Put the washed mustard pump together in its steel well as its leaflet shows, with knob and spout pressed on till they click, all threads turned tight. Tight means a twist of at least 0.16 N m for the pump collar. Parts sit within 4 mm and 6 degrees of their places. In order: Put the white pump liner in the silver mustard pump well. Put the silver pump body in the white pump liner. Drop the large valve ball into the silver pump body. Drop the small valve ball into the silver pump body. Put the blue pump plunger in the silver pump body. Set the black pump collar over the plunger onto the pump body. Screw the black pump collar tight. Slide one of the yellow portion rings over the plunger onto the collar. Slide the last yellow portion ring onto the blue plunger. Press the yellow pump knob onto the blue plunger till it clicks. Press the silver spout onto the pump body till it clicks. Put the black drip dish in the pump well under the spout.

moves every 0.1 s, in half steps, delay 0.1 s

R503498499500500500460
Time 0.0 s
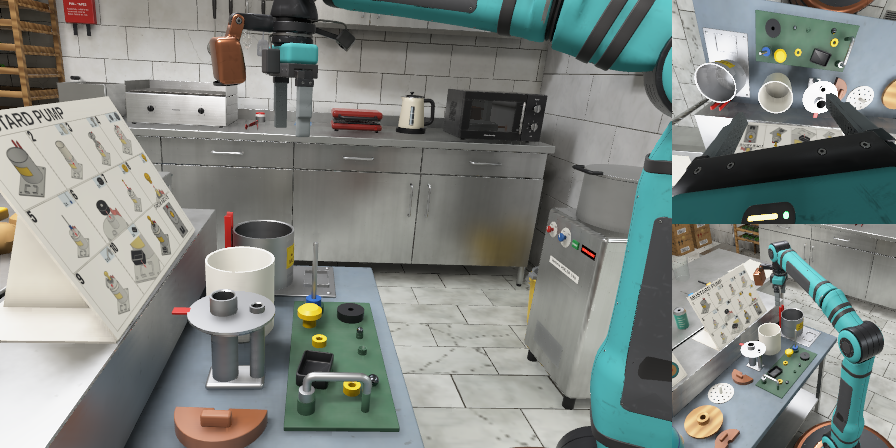C517 R480522445500600500536500407110

R498502496500500500460
R490508493500502500460
R474526485500506500460
R456546476500512500468
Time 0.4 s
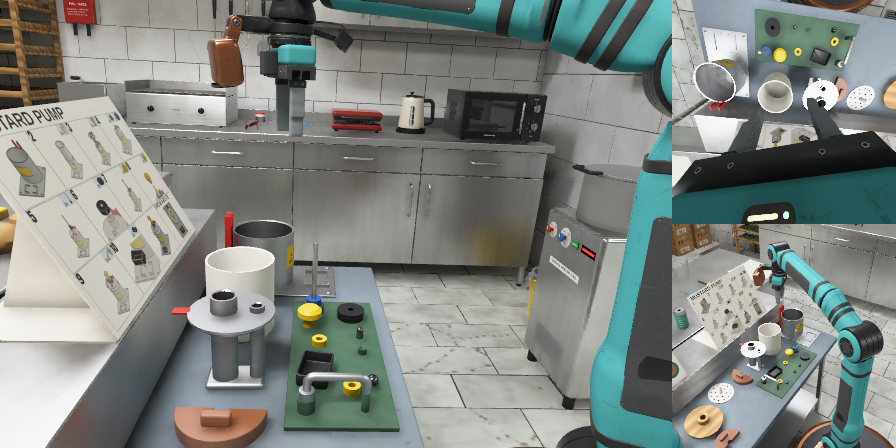C517 R479523445500600500535500407051

R441570470500520500500
R433588467500526500500
R434602466501530503500
R440610467501530503500
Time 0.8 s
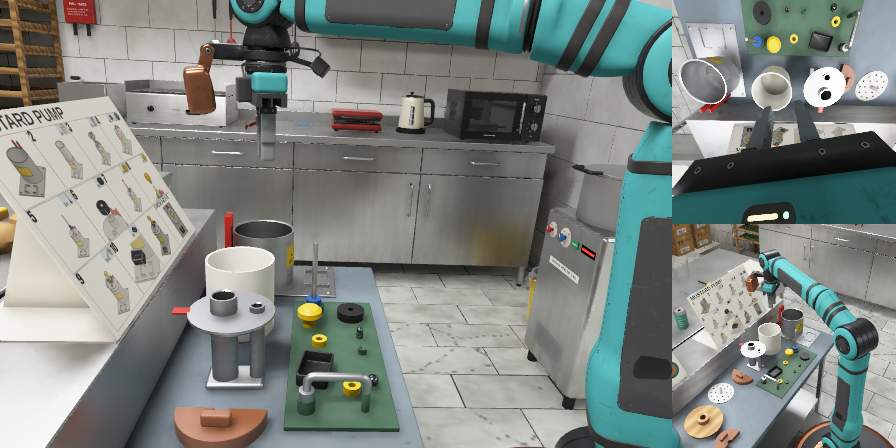C517 R469535440501600500525500403030

R450618471501530503500
R460624478500530500500
R472622484500524500500
R481616489499516502500
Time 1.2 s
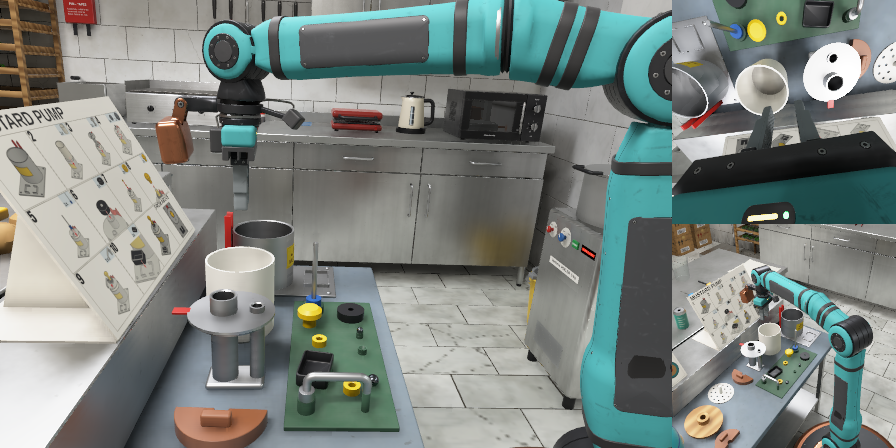C517 R460555436500600500508500400030

R492596494
R498570496
R501540498
R501520498
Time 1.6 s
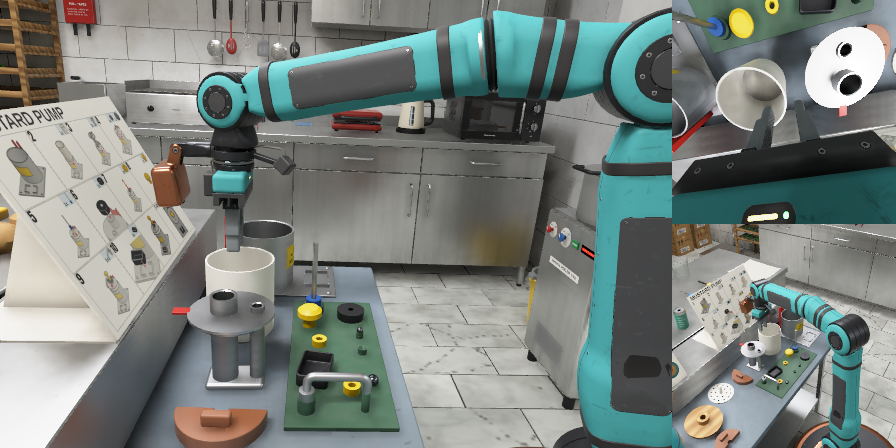C517 R459570435500600500503500400030

hold
R503500499
hold
hold
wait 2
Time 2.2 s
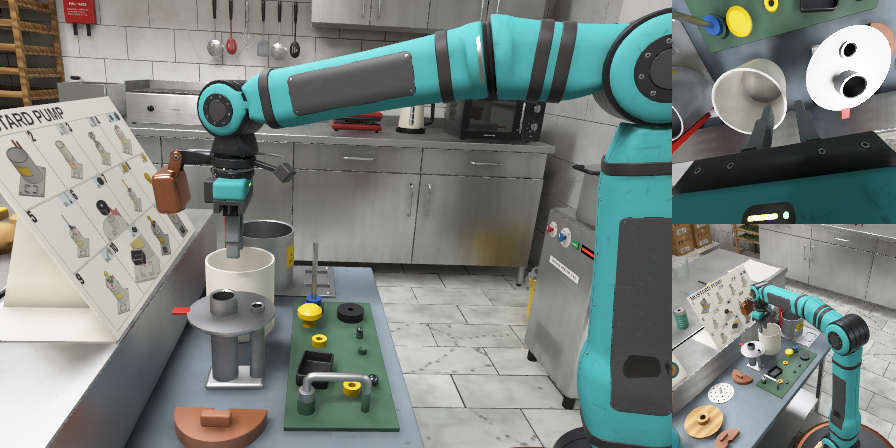C517 R458572435500600500503500400030

R504496498
R504494498
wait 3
R503498499
R503504499
R503514499
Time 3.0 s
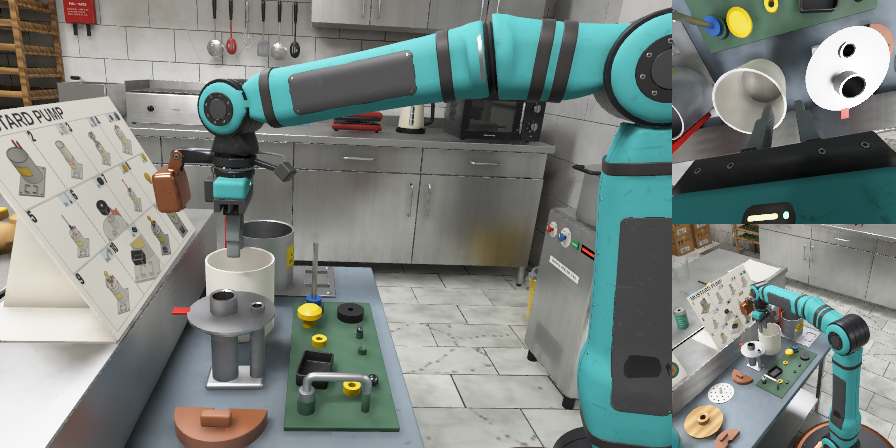C517 R459572435500600500503500400030

R501532498
R501546498
R501550498
R503546499
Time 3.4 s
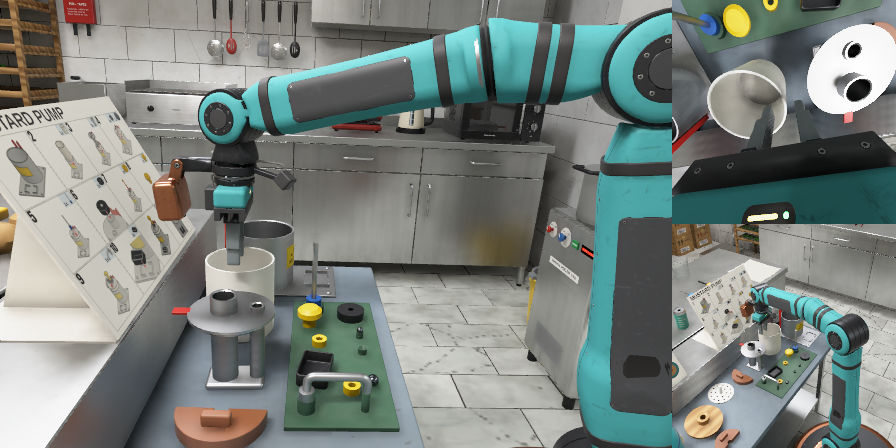C517 R459576435500600500503500400030

R503538499
R503526499
R503516499
hold
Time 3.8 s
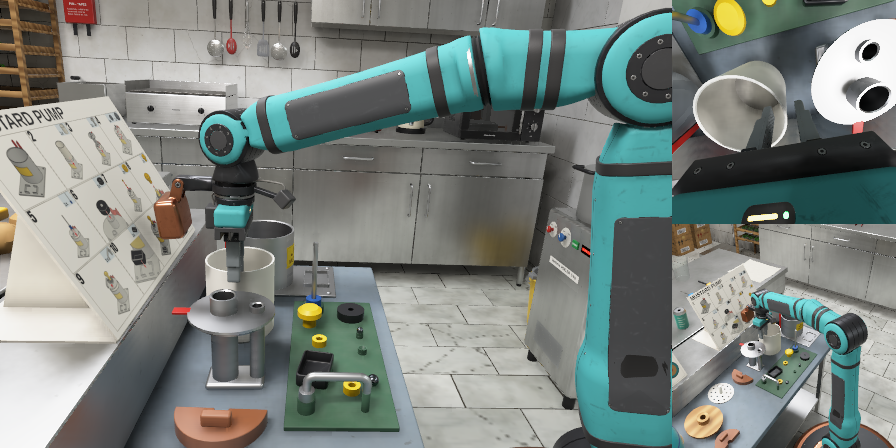C517 R459583435500600500503500400030

hold
hold
R501496498
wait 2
R503496499501500498470
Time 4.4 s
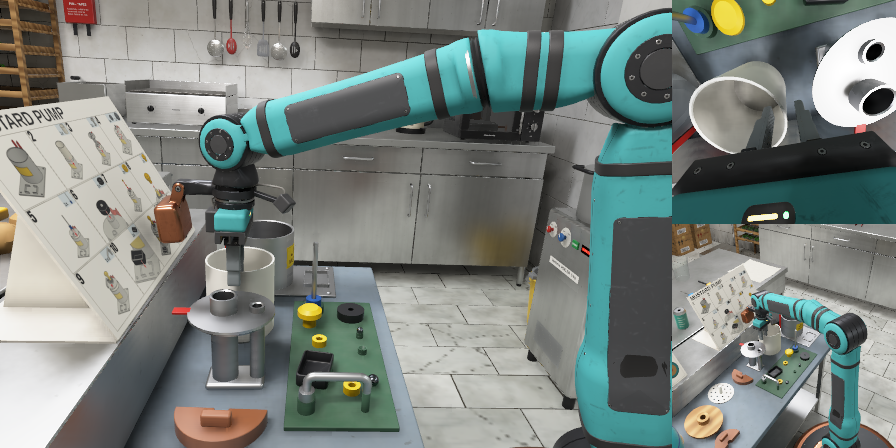C517 R459584435500600500503500400030

hold
hold
hold
R503496499
R503486499
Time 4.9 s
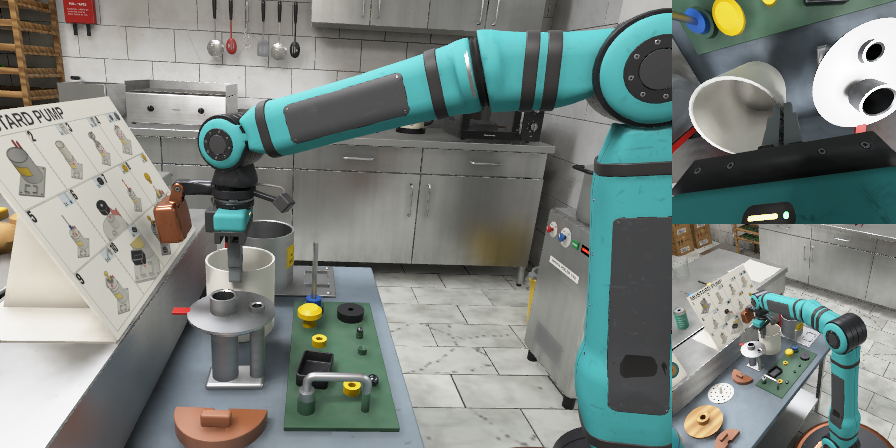C517 R459584435500600500503500400003

R503470499
R501442498
R503414499
R502386501502500501500
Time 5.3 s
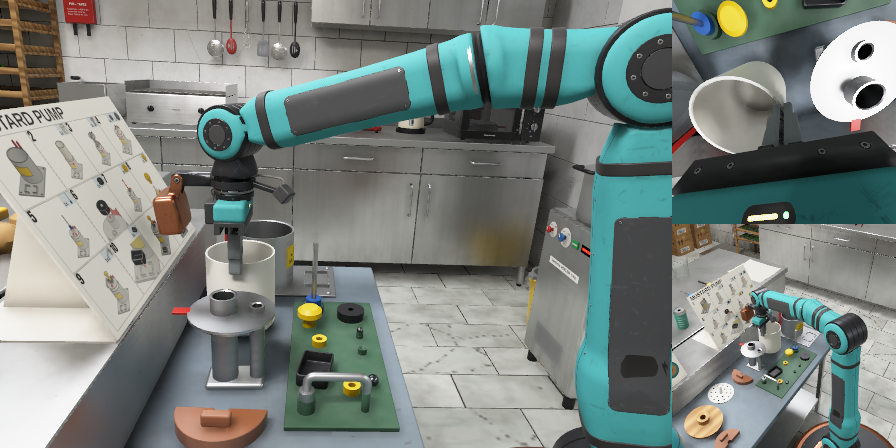C517 R459579435501600500503500400003

R503370507
R504364519
R506368538
R509378559
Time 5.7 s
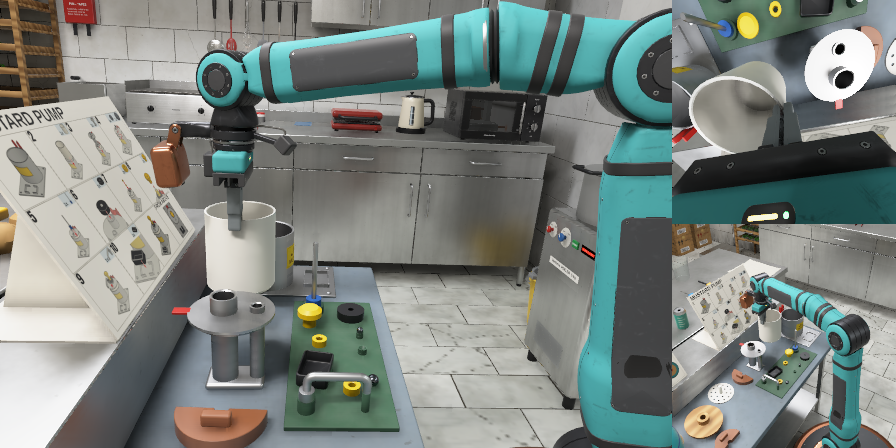C517 R459559437500600500503500400003

R510392579
R511412599
R513434614
R514454627
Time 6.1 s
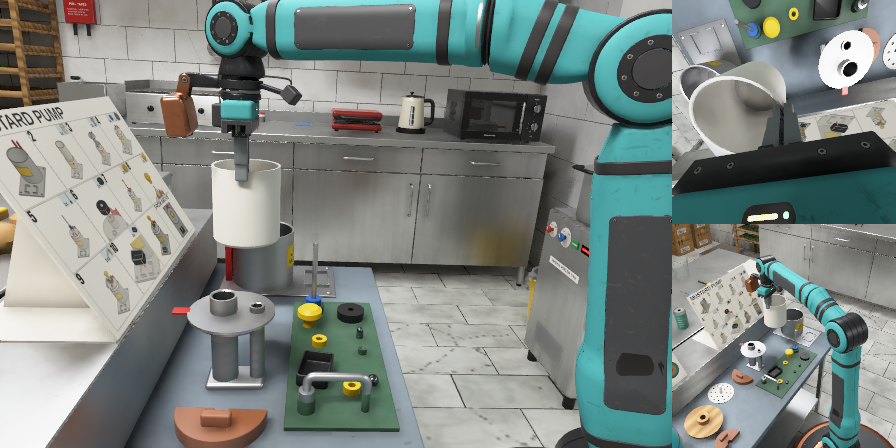C517 R460542450500600500503500400003

R515468633
R515480635
R515490633
R514516615
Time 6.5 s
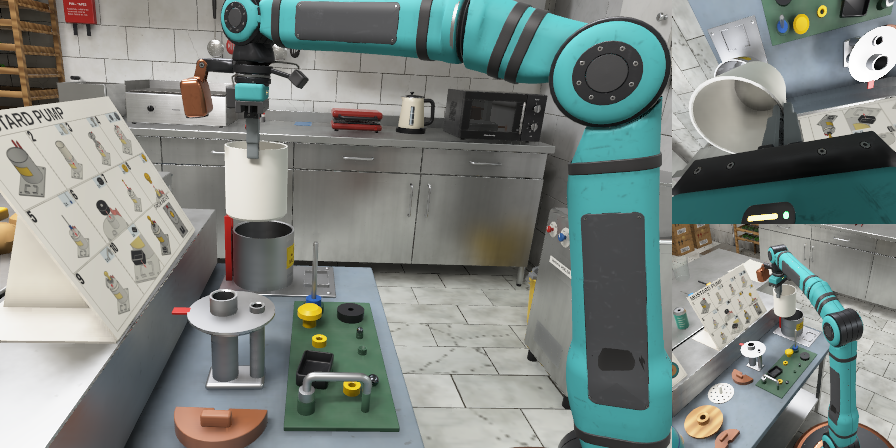C517 R461538472500600500503500400003

R511538592
R510548557
R507542529
R505526511
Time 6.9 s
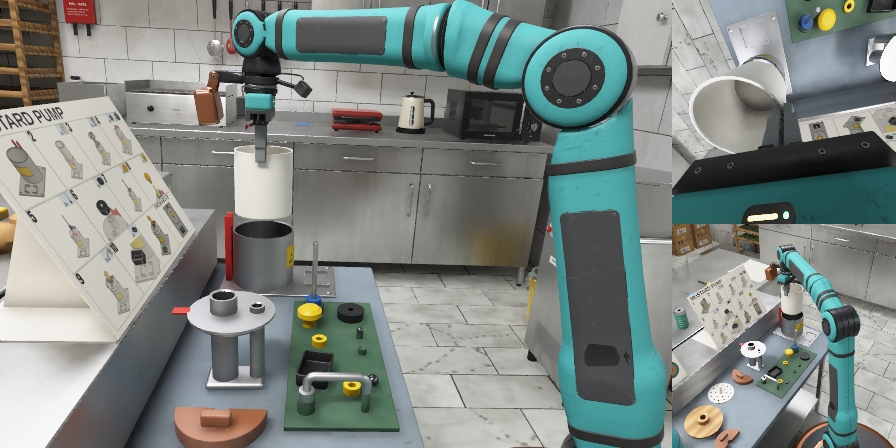C517 R463544486500600500503500400003

hold
hold
hold
hold
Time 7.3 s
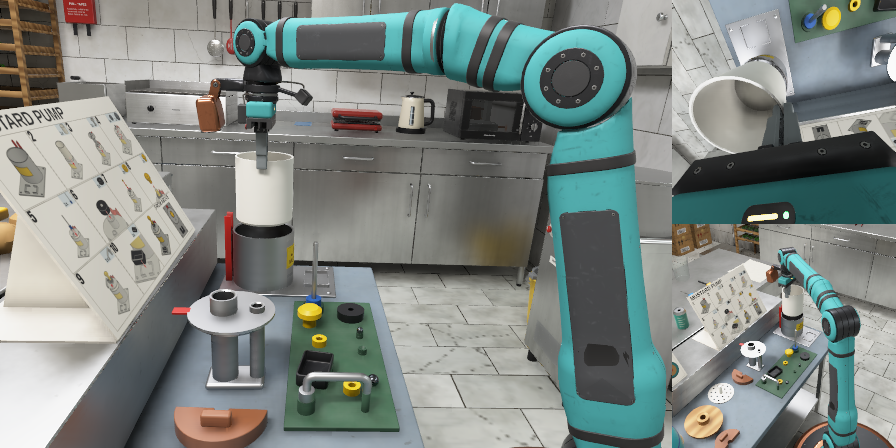C517 R463546487500600500503500400003

R501508498
R501520498
R501532498
R501536498
R502538497
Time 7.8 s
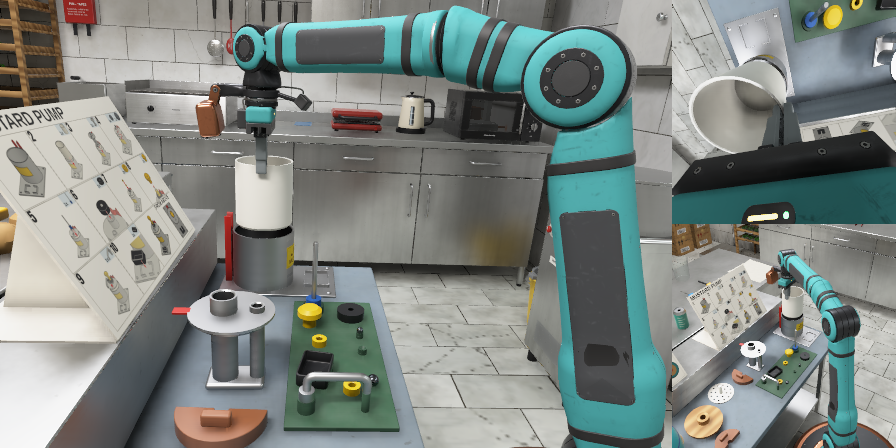C517 R463549487500600500503500400003

R504544498
R503560499
R503578499
R503592499
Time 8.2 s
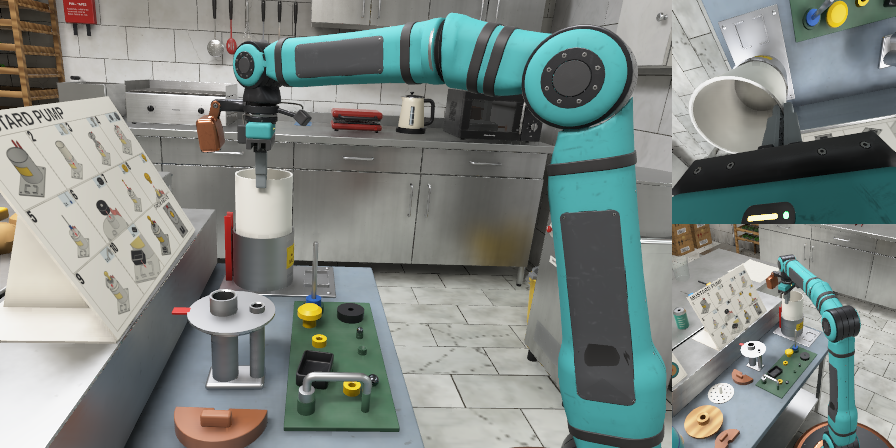C517 R463557487500600500503500400003

R503598499
R503594499
R503584499
R503562499
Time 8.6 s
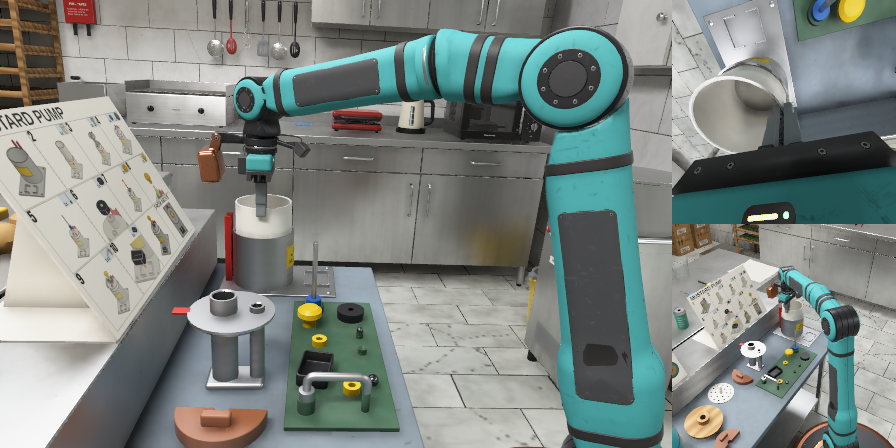C517 R463573487500600500503500400003

R503542499
hold
hold
hold
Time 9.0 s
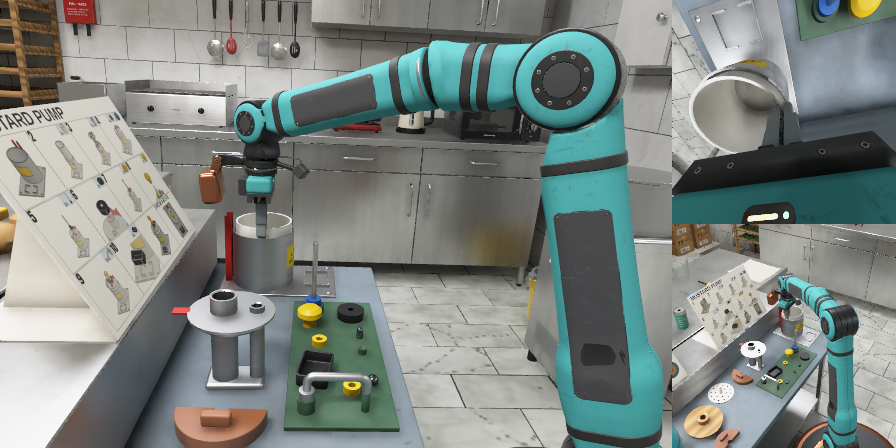C517 R463582487500600500503500400003

hold
R501498498500500500517
hold
hold
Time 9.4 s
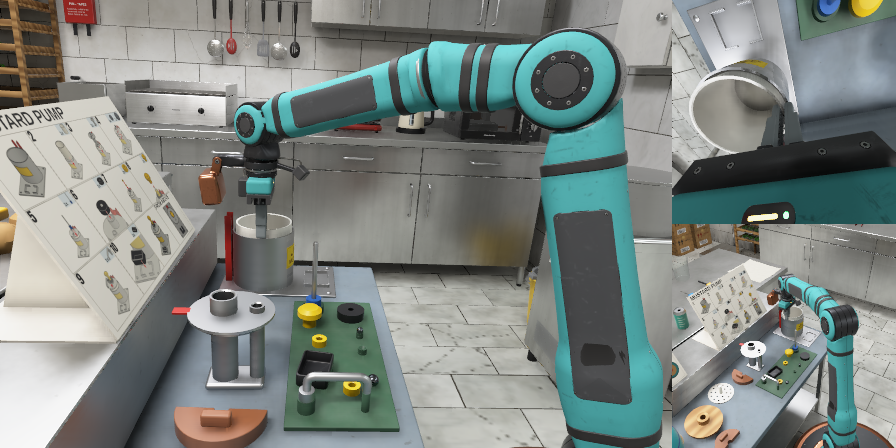C517 R463583487500600500503500400016

hold
R503494499
R504486498
R503474495502500501540
R502458479
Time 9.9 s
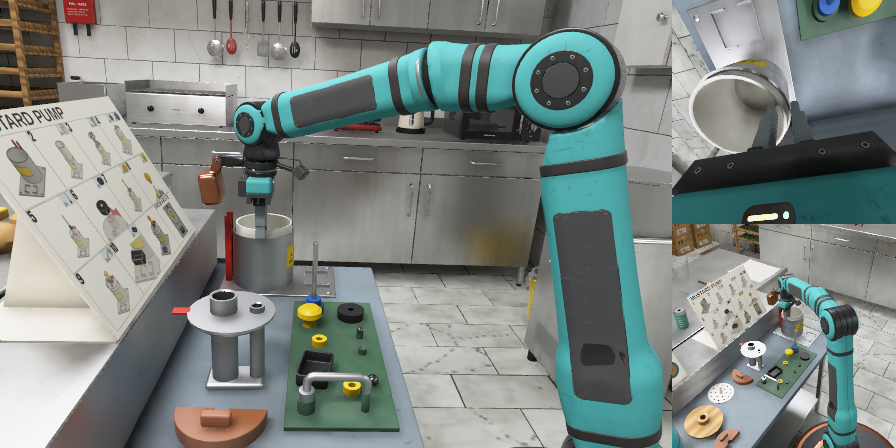C517 R463582487500600500503500400020

R501446460
R498450427
R497462397
R496472377500498500500
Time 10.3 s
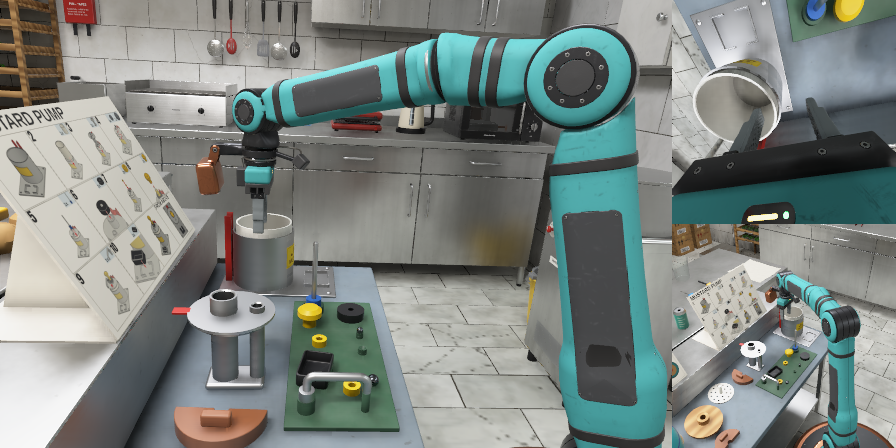C517 R463575481500600501503501400060

R496478370
R495478367
R495478367497498501500
R496478365
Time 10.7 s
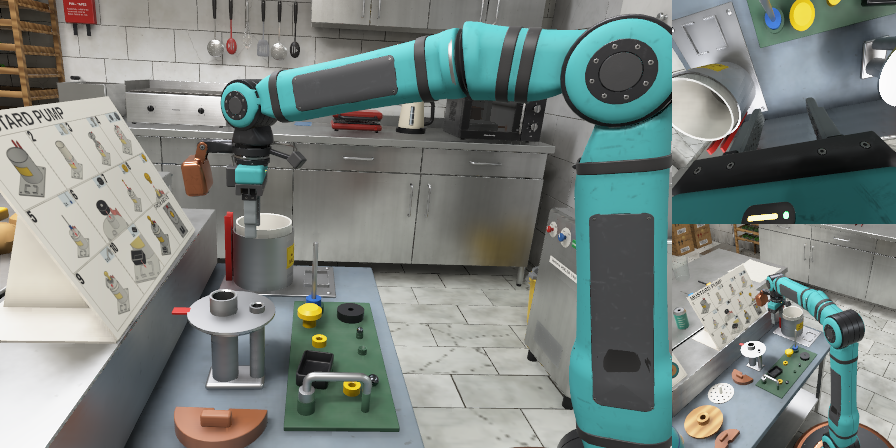C517 R461572461500600501504501400060

R496480365
R496478365
R496480365500498500500
R495478367
